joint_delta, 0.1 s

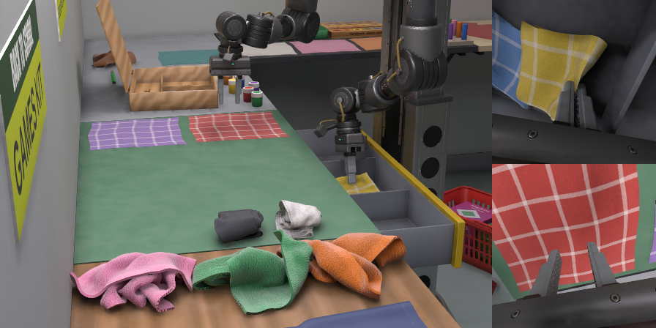R joints -5 15 -31 114 40 -103 -83, 340 -226 875, 4 -1 -100, 97 -23 4, 36. L joints 0 9 -93 78 41 -85 40, 121 88 707, 7 30 -95, -21 -93 -31, 3. Torso joints 933. Base. Camera 1101 1709 1437, -36 -87 -34, -92 39 -1

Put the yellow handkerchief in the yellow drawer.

L496494506489496509500502 B500500500
